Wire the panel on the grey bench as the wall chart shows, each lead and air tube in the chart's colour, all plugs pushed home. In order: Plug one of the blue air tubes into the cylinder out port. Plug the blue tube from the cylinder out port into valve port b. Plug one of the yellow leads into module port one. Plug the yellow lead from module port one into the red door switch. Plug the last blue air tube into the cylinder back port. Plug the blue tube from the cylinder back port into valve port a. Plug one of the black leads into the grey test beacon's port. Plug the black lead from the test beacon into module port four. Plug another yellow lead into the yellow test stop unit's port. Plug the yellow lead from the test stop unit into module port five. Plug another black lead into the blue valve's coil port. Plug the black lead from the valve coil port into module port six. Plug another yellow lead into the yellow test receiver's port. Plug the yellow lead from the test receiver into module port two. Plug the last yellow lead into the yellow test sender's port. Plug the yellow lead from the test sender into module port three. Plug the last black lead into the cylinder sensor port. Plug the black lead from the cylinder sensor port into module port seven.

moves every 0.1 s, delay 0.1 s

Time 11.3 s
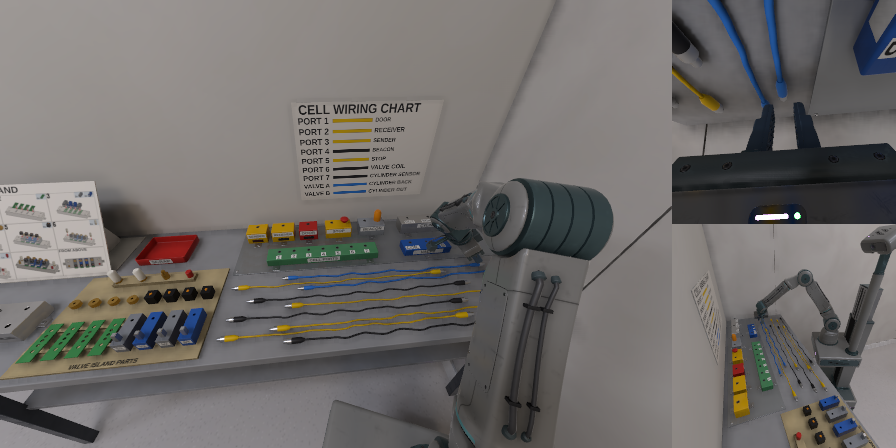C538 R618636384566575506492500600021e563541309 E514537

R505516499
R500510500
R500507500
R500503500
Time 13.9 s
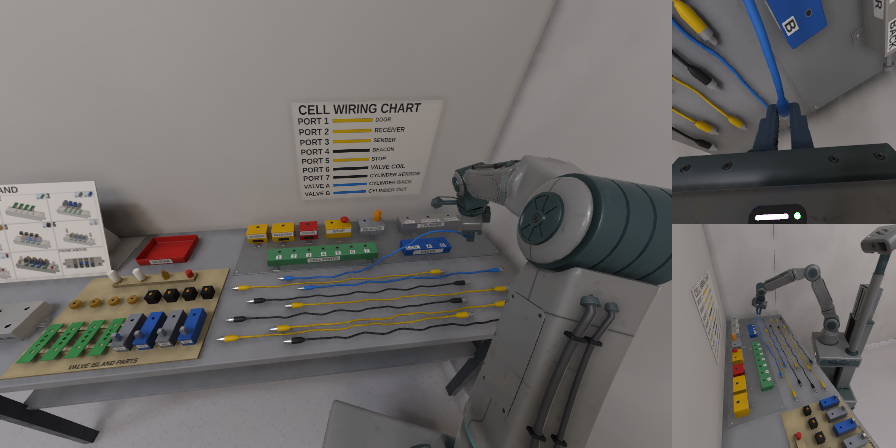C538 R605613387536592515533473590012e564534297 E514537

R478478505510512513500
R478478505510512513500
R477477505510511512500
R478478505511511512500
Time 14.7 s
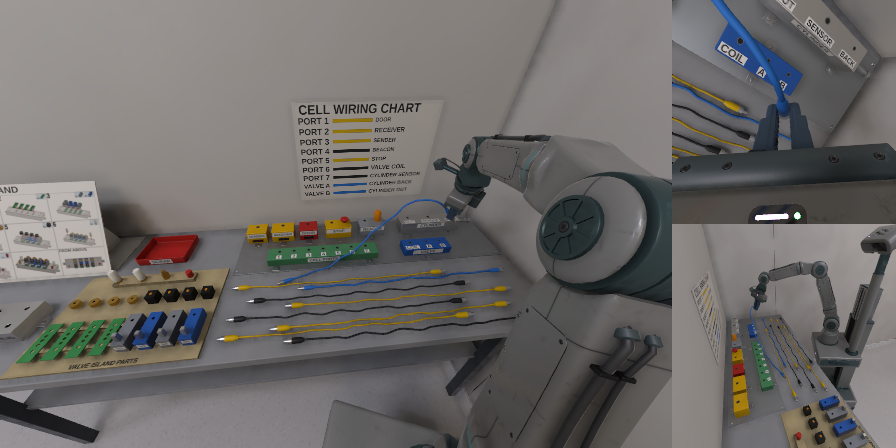C538 R587597393510593535570468564012e561529287 E514537

R484500526510512512500
R485502528510511513500
R486502528510511513500
R486502527510511512500
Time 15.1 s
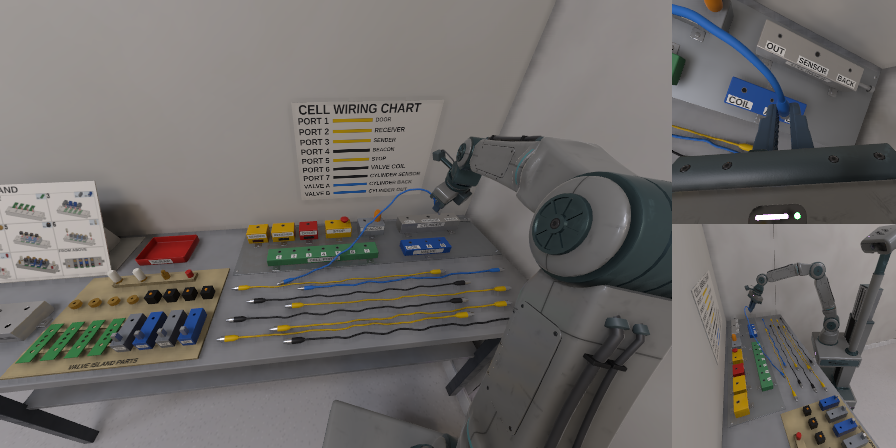C538 R581597403501589546584474547012e562530290 E514537

R486504527511511512500
R487506527511511512500
R490509527510511512500
R492511526510511512500
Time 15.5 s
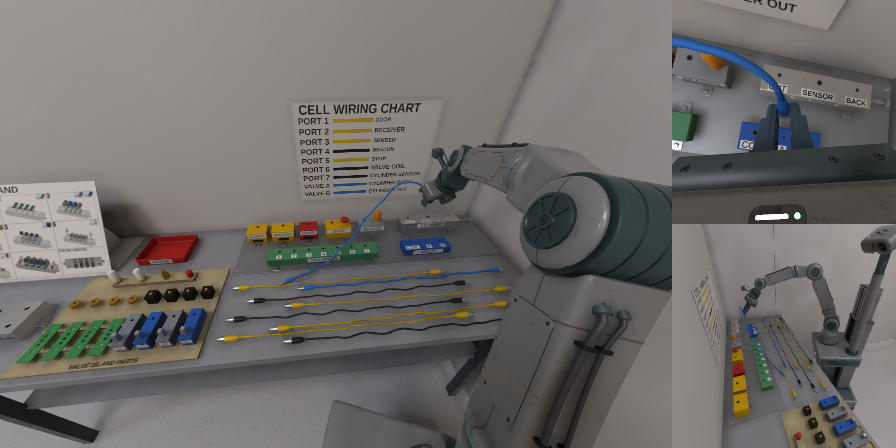C538 R575599415495581559594484530012e563533294 E514537

R495514526510511512500
R497517526510510511500
R497521528508508508500
R498523528506506506500
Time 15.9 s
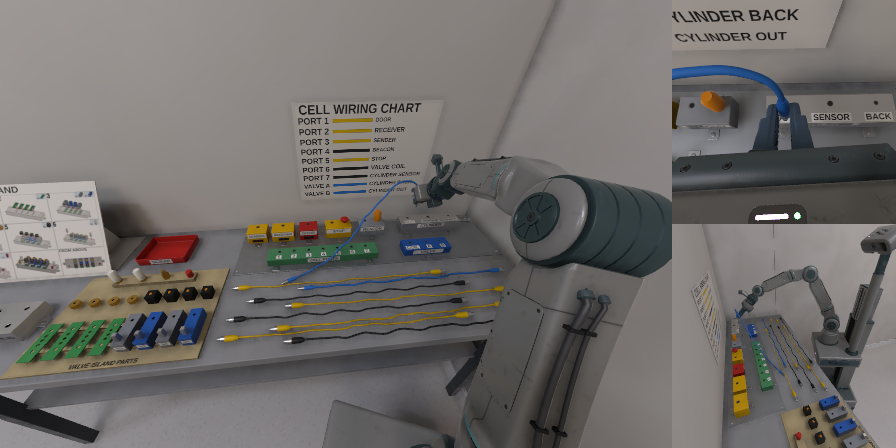C538 R573605426493571570599497514012e566536300 E514537

R498523525504504503500
R498522520
R498516512
R499511506
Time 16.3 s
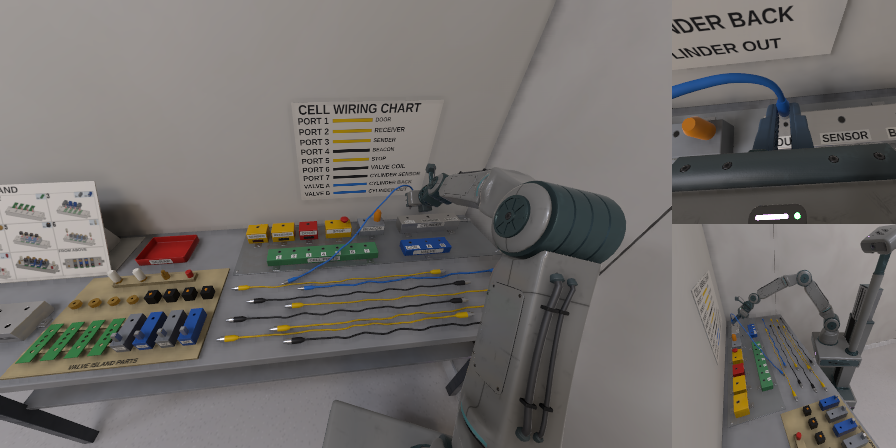C538 R572615435494567574600500509012e568542309 E514537

hold
hold
hold
hold
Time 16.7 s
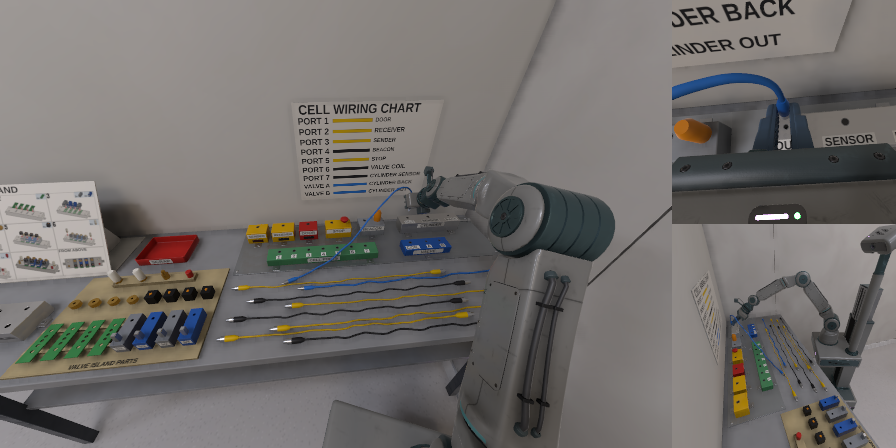C538 R572616436494567574600500509012e568544311 E514537

R500500500
R500501500
R500503499
R500505498
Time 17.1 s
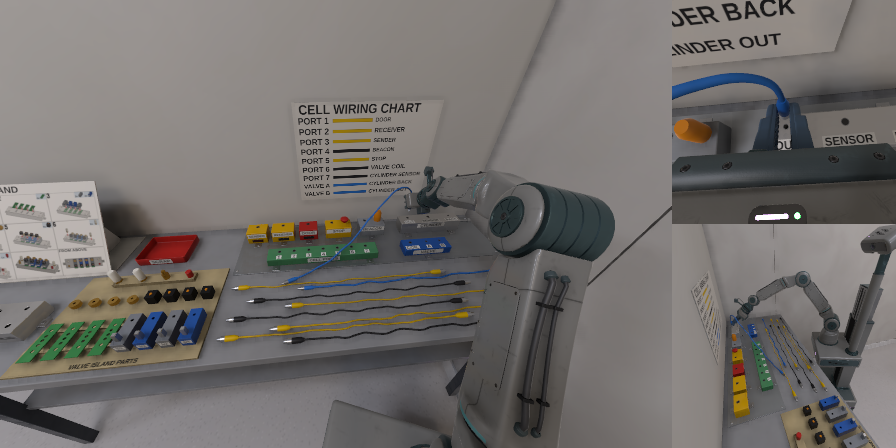C538 R572617436494567574600500509012e568544311 E514537

R500506497
R500506498
R500506499
R500506499
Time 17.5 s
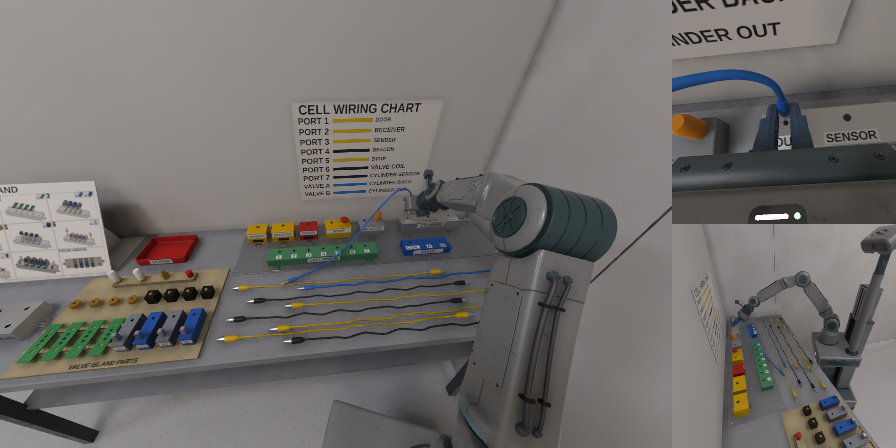C538 R572619435494567574600500509012e569544311 E514537

R500506499
R500506499
R500506499
R500506499
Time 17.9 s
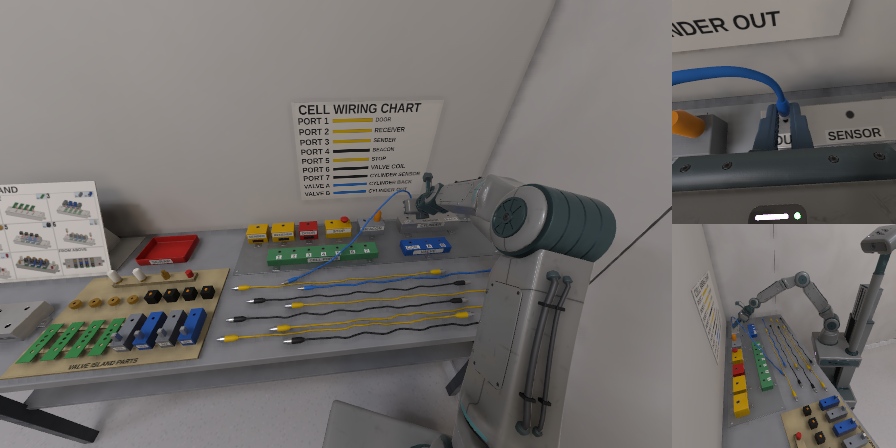C538 R572622435494567574600500509012e570545312 E514537

R500506500
R500506500
R500506500
R500506500
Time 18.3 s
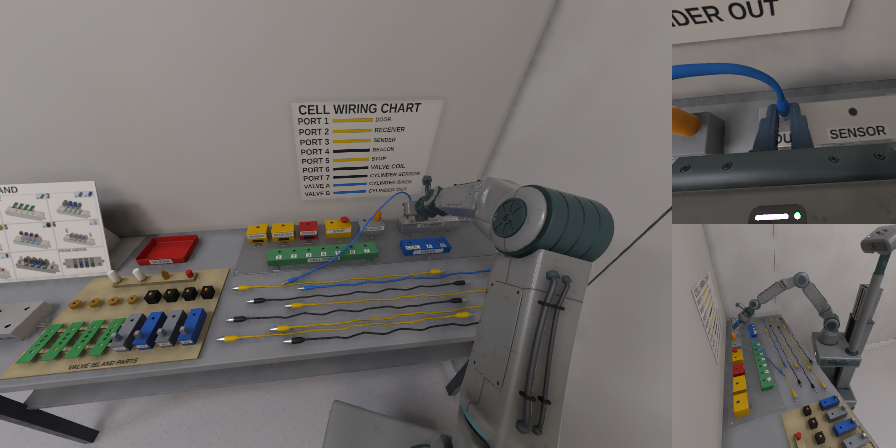C538 R572624435494567574600500509012e570546312 E514537

R500506500
R500508500500500501500
R500509500
R500511500
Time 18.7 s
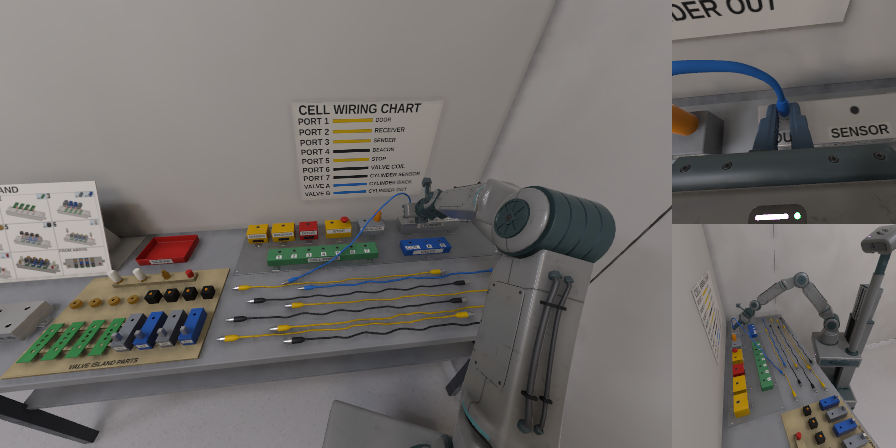C538 R572625435493566575600500509012e572546313 E514537

R500512500
R500514500
R500516501
R500518501
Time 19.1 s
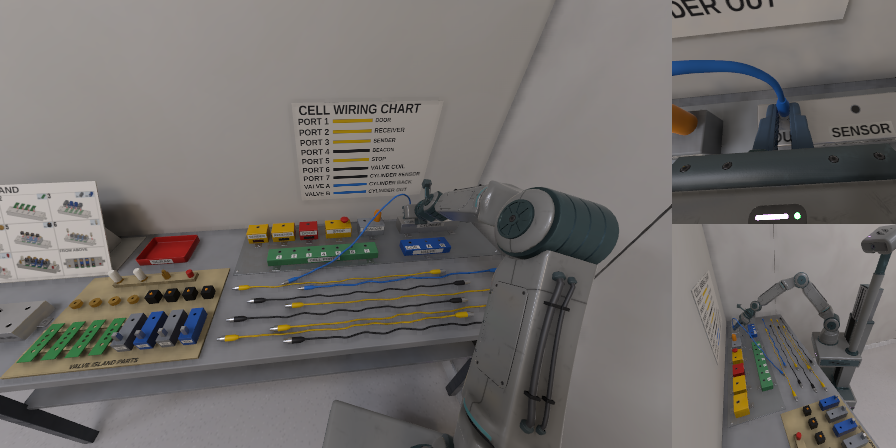C537 R572627435493565575600500509012e573547313 E514537

R500501501500500500500
R500501500498500500500
hold
hold
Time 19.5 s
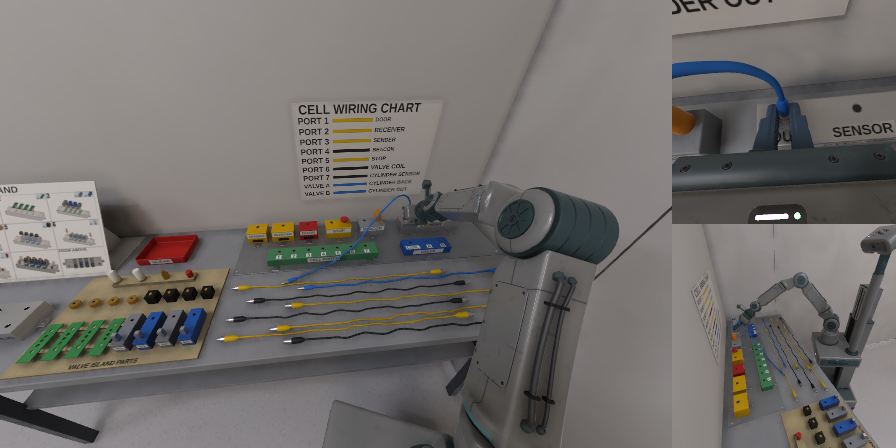C538 R572627435493566575600500509012e573547313 E514537

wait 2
R500500500499500500500
R500499500
R500498500
hold
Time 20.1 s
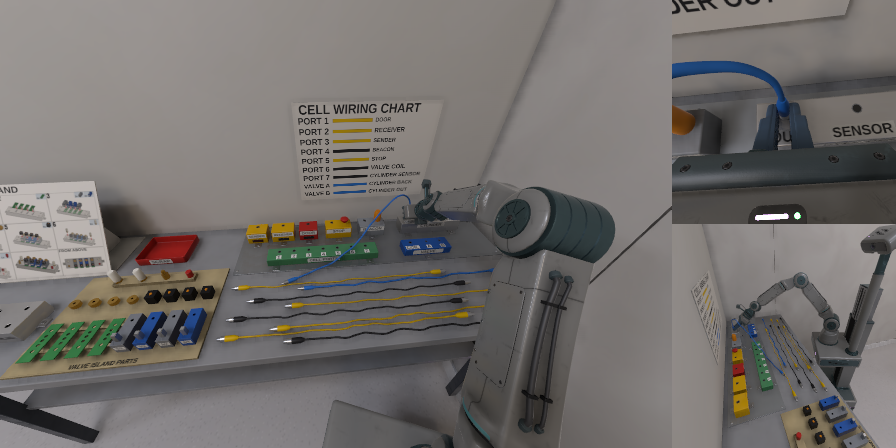C538 R572627435493567574600500509012e572547313 E514537

hold
R500498500500500500510
R500498500500500500509
hold
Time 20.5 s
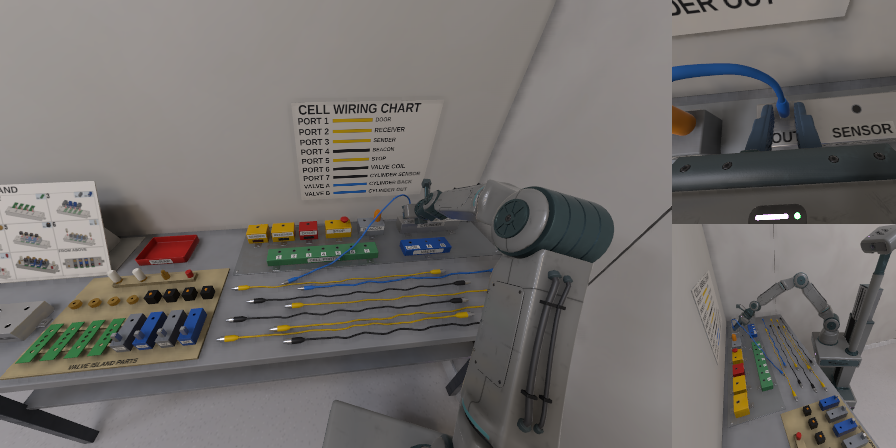C538 R572626435493567574600500509021e572547313 E514537

hold
R500498497
R500494493
R501487485499500500500
R502480477
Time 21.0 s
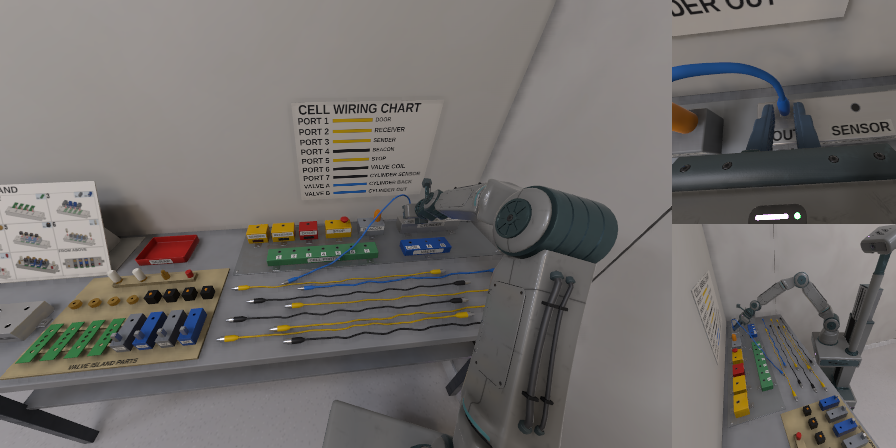C538 R572625434493567574600500509021e572546312 E514537

R503473470497502502500
R504468465493504503500
R502467463490506505500
R499469462487508507500
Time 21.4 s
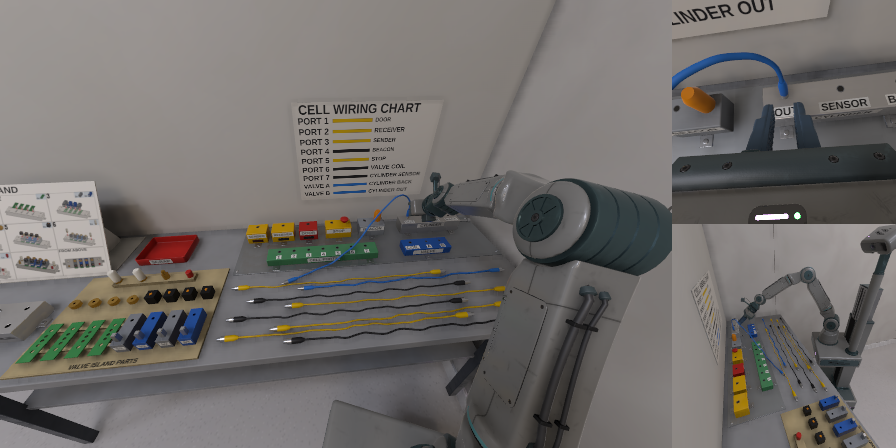C538 R573615422494570571600503506021e568537301 E514537

R495475463486510508500
R489479463485510509500
R481485462485510509500
R476489462484510509500
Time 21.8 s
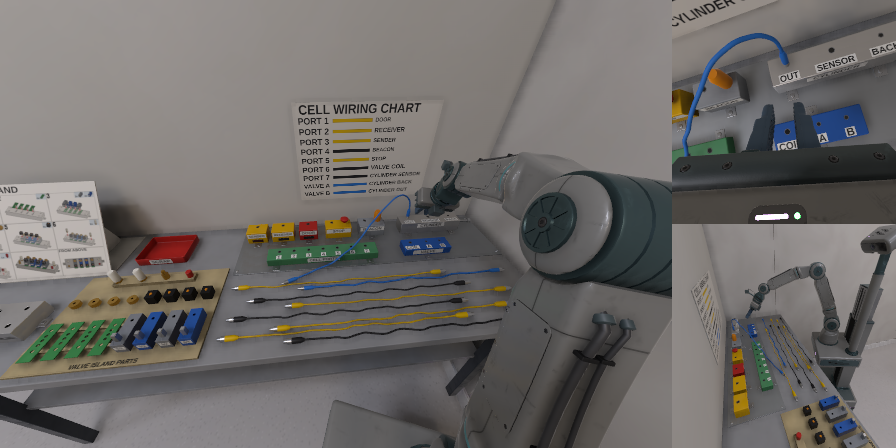C538 R571604407494581558599513492021e559530290 E514537

R471493463484511509500
R469495465484511509500
R466499469485510509500
R462503474485510509500
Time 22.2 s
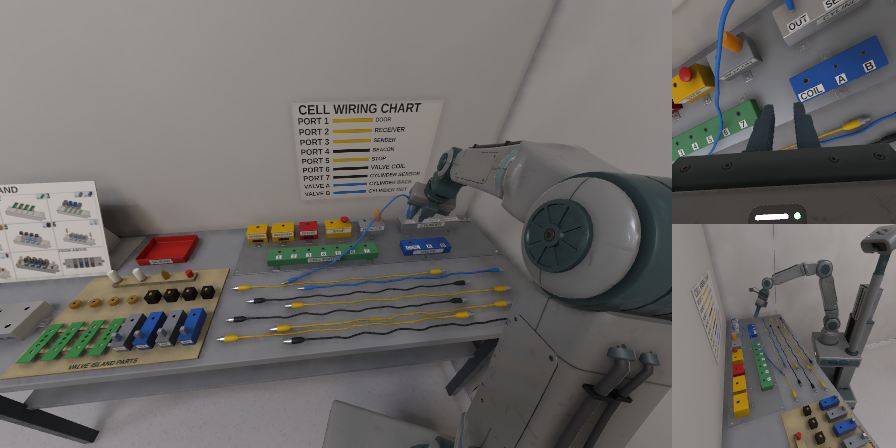C538 R560601392490591541594522474021e553527283 E514537

R458508480484510509500
R455510486484510509500
R454513489484510509500
R454514489485510509500
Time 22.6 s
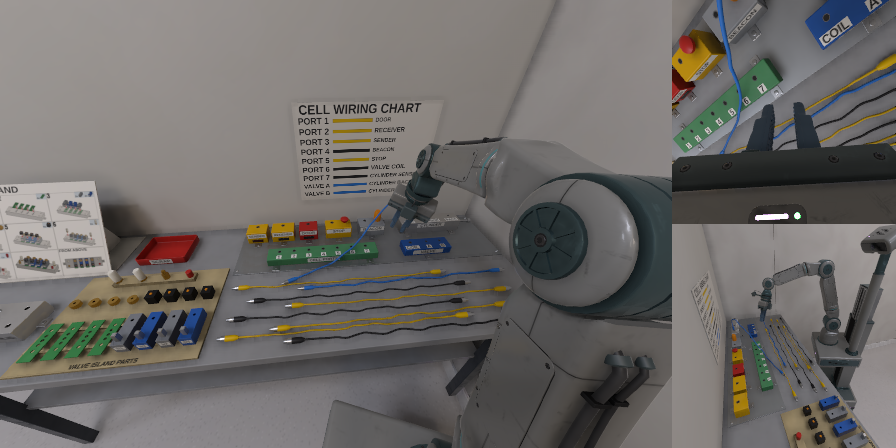C538 R543603383483596523586526456021e550527284 E514537

R454513489485510509500
R454513489485510509500
R454514490485510509500
R454514490485510509500
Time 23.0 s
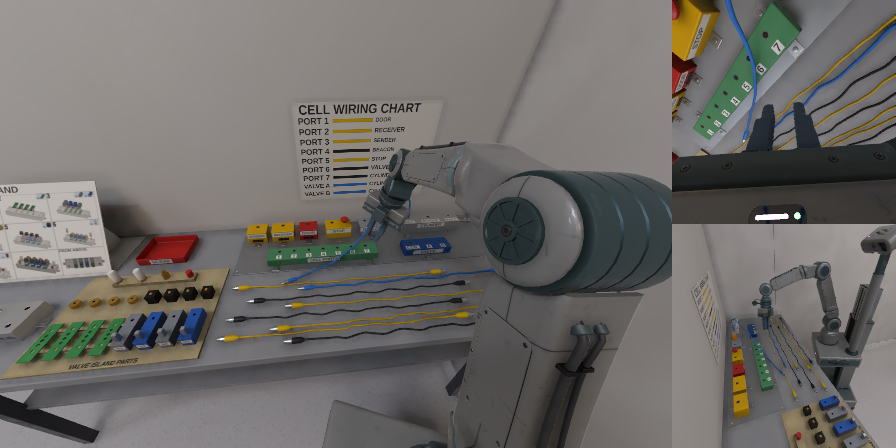C538 R524608379473596505575524438021e548529291 E514537

R454514491485510509500
R454515494485510509500
R454516495485511509500
R455517497486511509500
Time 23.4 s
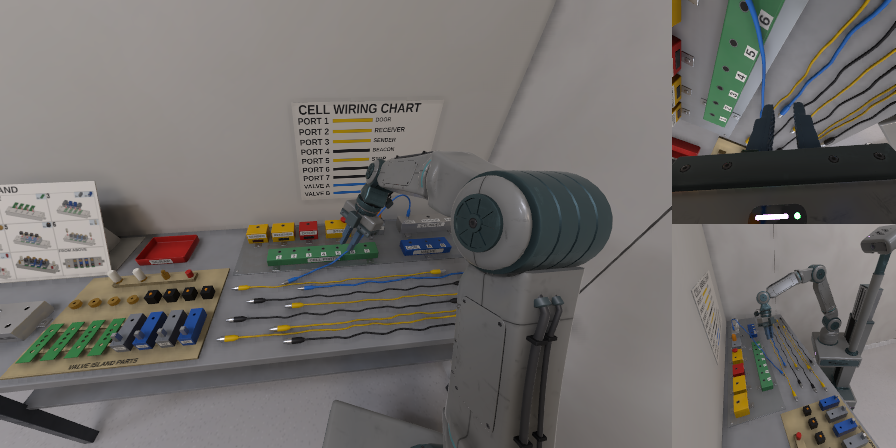C538 R505614375461592490562518424021e546533299 E514537

R456517497486510509500
R457518498486510509500
R462520499487509509500
R471521499489508508500
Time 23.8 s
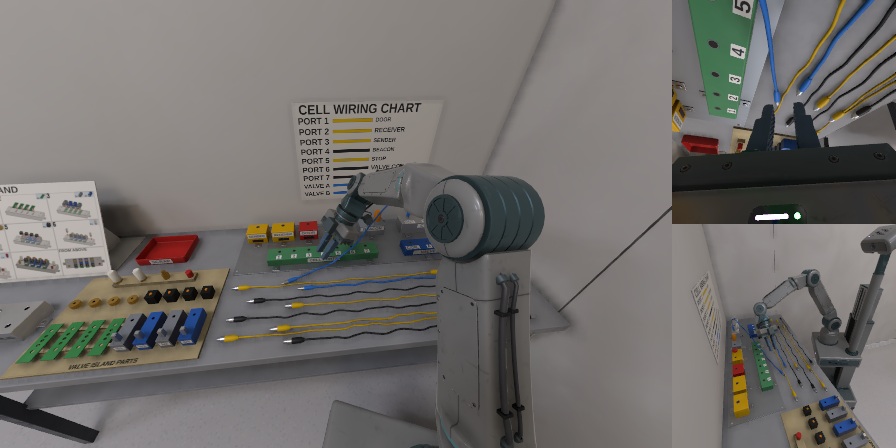C538 R487622374448583478548507413021e542539309 E514537

R481519499492505506500
R490515499495503503500
R496509500498502502500
R499504500
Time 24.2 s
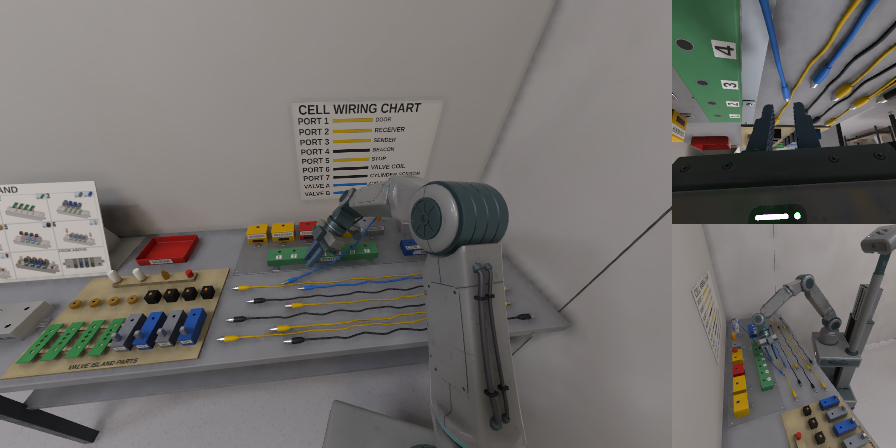C538 R478629374440575473541499409021e541545317 E514537

hold
hold
hold
R495502497500499500500
R488506493
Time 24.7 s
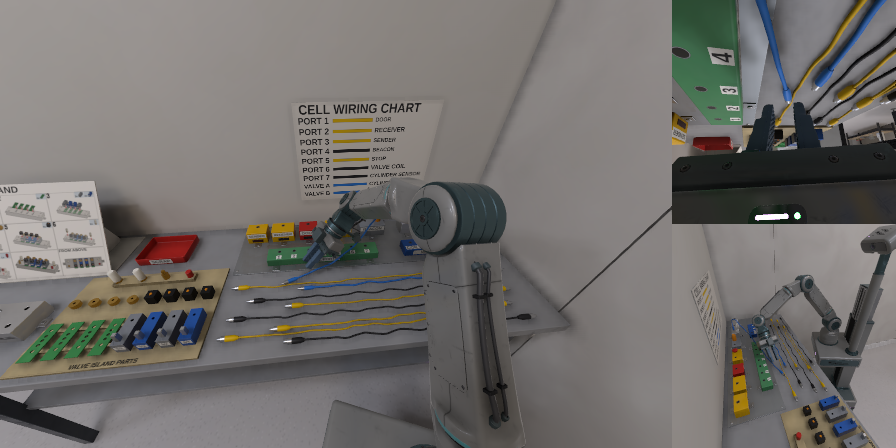C538 R478630374439574473540500408021e542545317 E514537

R479511489500498500500
R473513487501497500500
R473515486501496500500
R477514488
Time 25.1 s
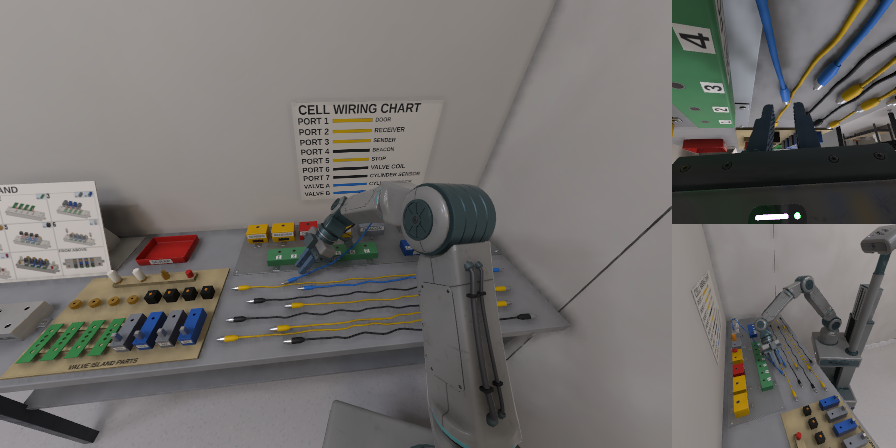C538 R470634370439574472542500409021e538546318 E514537

R487513493500499500500
R494511497
R499508500
R500505501
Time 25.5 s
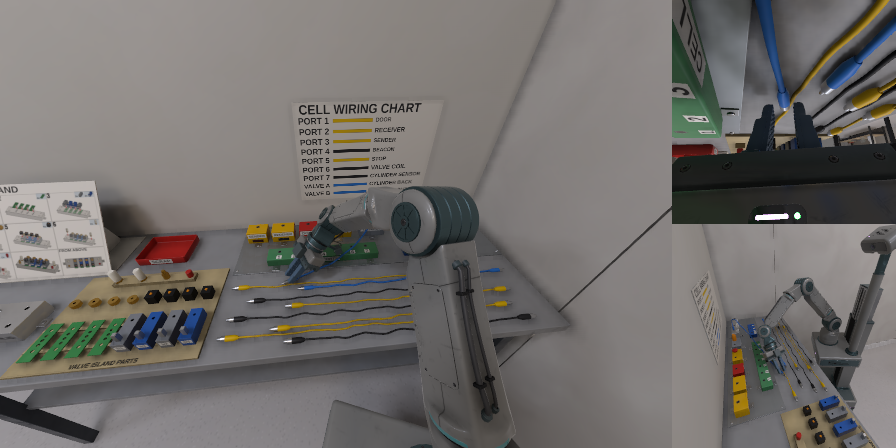C538 R464640367440574470545500411021e535548320 E514537

R499502503
R498501505
R498501505
R498501505
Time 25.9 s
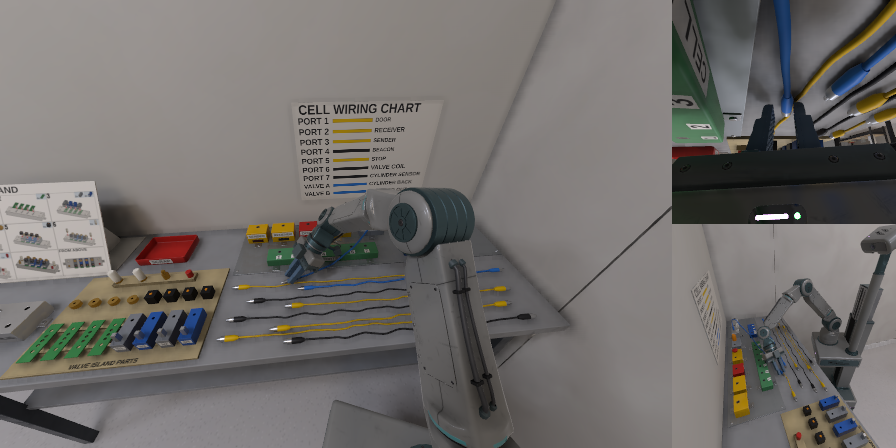C538 R463641368440574470545500410021e535549321 E514537

R499503503
R499505502
R500505501
hold
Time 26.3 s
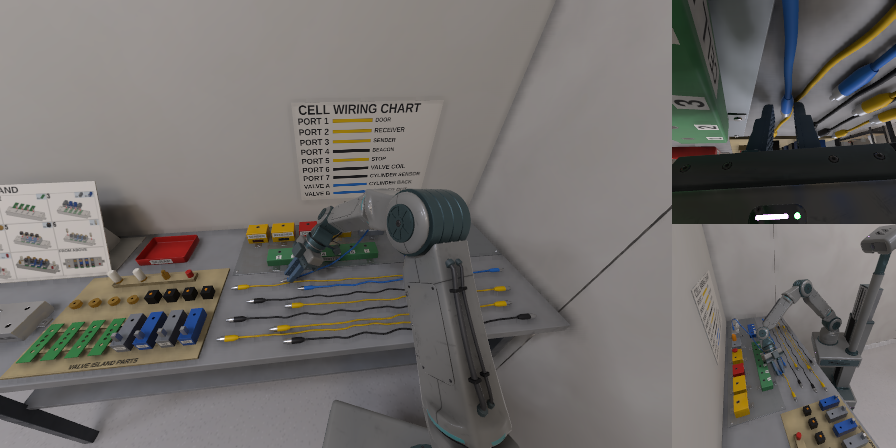C538 R462641369440574470545500410021e534550322 E514537

hold
hold
R500502501
R499499501
R499499503
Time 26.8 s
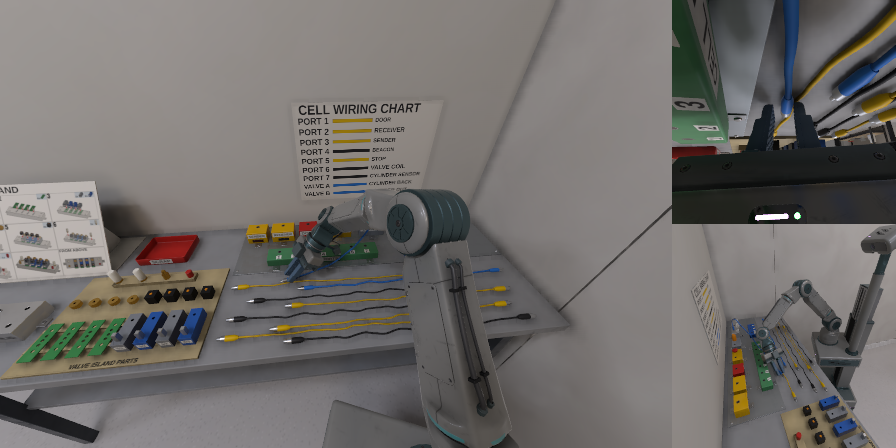C538 R462641369440574470545500410021e535550322 E514537

R498500504
R498503503
R499505501
R500505501
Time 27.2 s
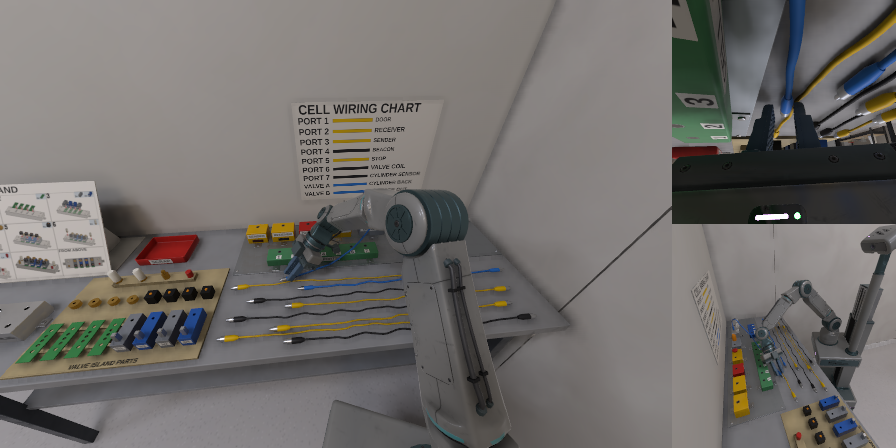C538 R462641370440574470545500410021e534551323 E514537

hold
hold
R500502501
R499499501
R498499503
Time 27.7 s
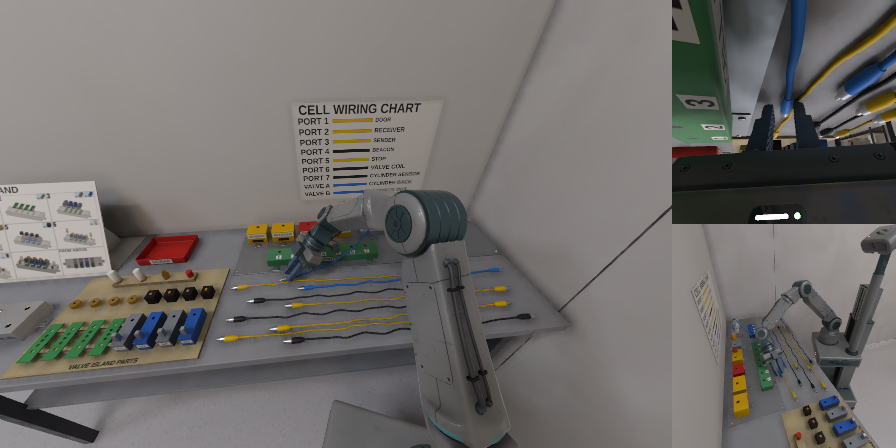C538 R462641370440574470545500410021e534551323 E514537

R498500504
R499503503
R500505501
R500505500
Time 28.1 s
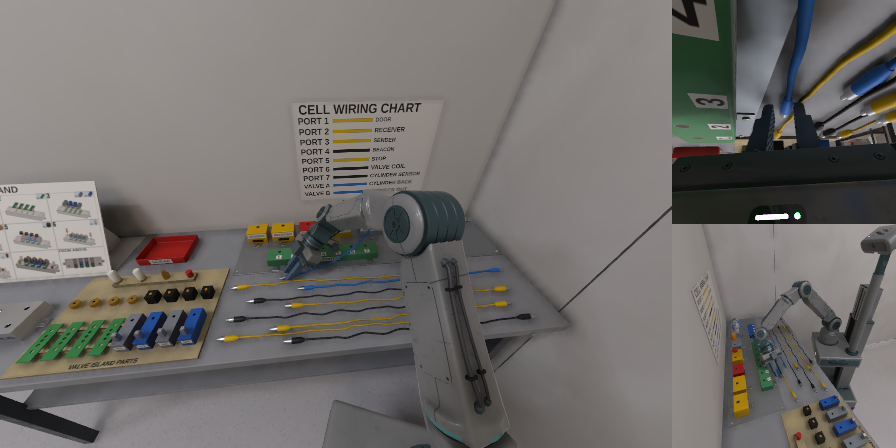C538 R461641371440574470545500410021e534552323 E514537

hold
hold
R500504500501500499480
R500502500
R500498501501499499500
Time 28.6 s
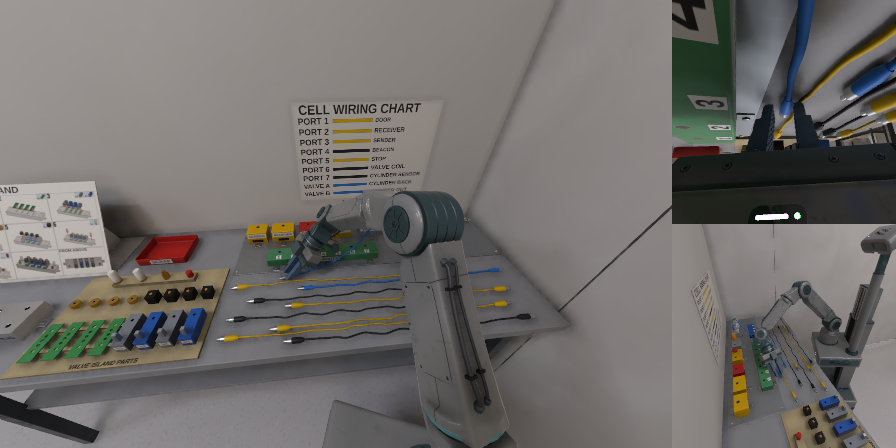C538 R461641371440574470545500411013e534552324 E514537

R502492501502499499500
R509483501504498498500
R519476500507496496500
R531474502510493494500
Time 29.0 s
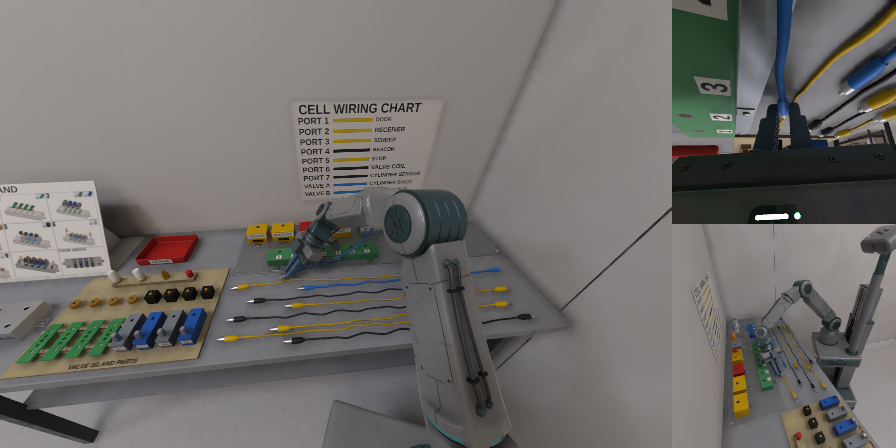C538 R463638371442576471546501411011e534549321 E514537

R541475503512492493500
R550478503513491492500
R554481503514491492500
R555482503514490491500
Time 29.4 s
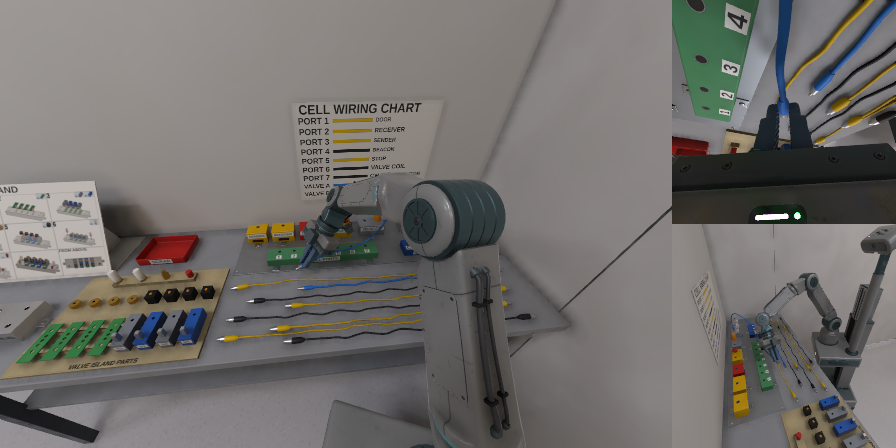C538 R479628372452585479556511418011e538541311 E514537

R556482503514490491500
R556483503514490492500
R556483503514491492500
R556484503514491492500
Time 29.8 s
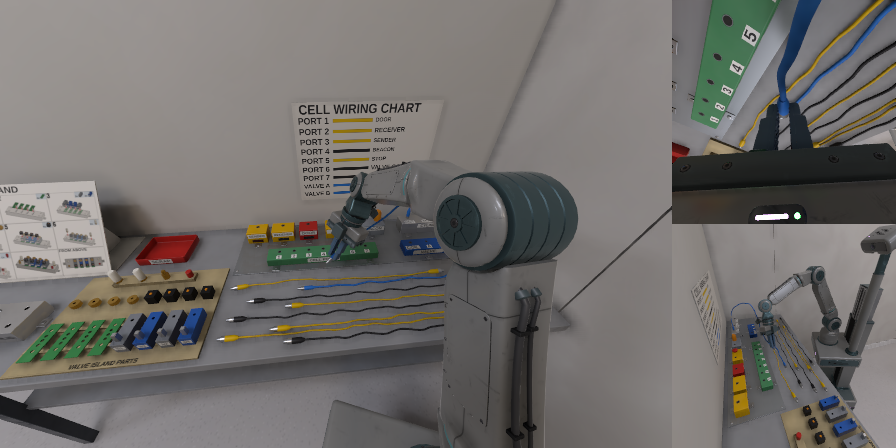C538 R501621373464593491568519429011e543533300 E514537

R555485503514491492500
R556486504514490492500
R557486504514490491500
R557487503514491491500
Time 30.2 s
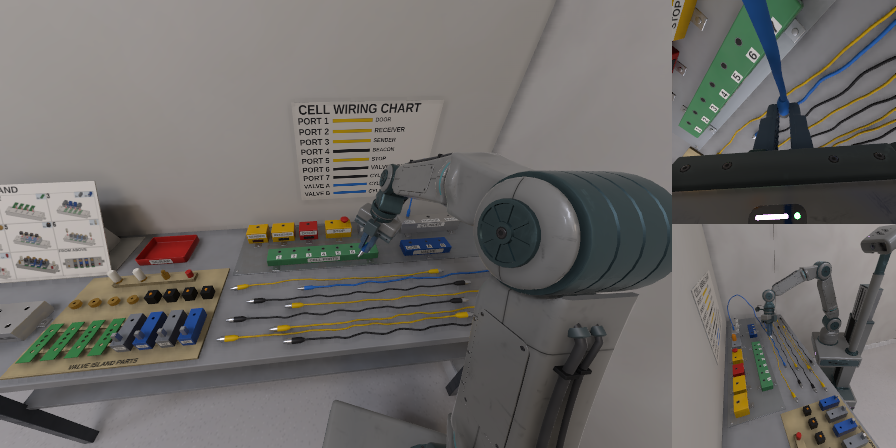C538 R524615375475597507579524444011e547528288 E514537

R556487503514491492500
R556488503514491492500
R556488504514491492500
R557487503514491492500
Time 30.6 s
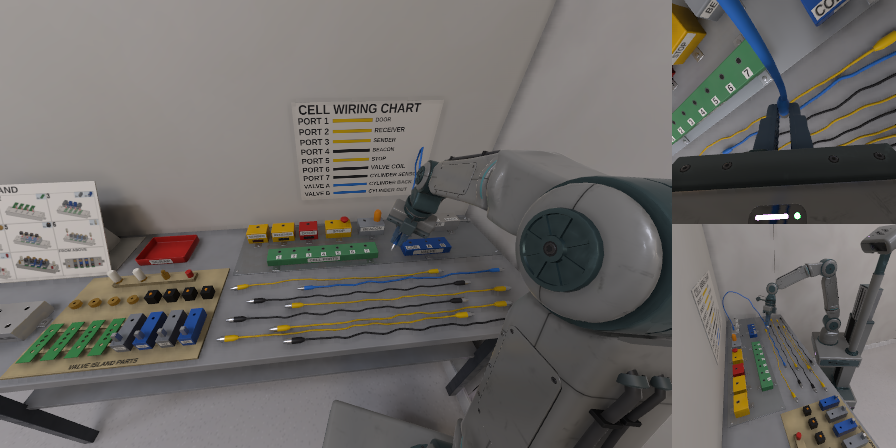C538 R548609376484596523588524460011e550525279 E514537

R557487503514491492500
R557487503514491491500
R556488504514491491500
R555489505514491492500
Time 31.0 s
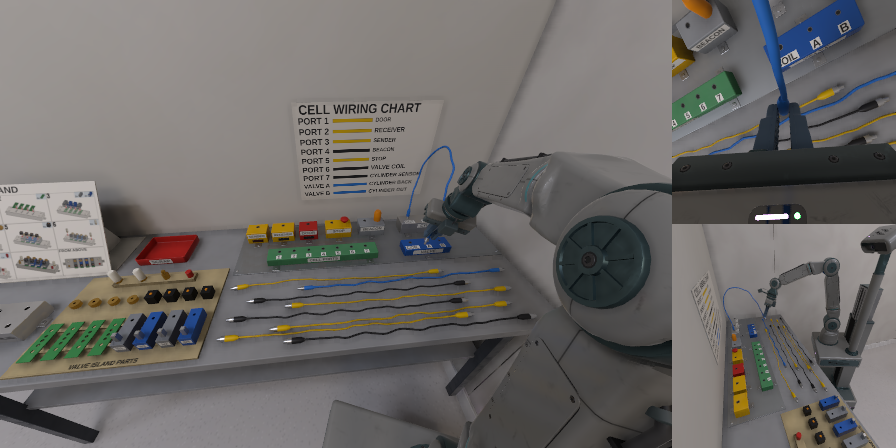C538 R571604377491591541595520477011e552524273 E514537

R551492507515491492500
R541499514515490492500
R530508522514490492500
R516519533514491492500
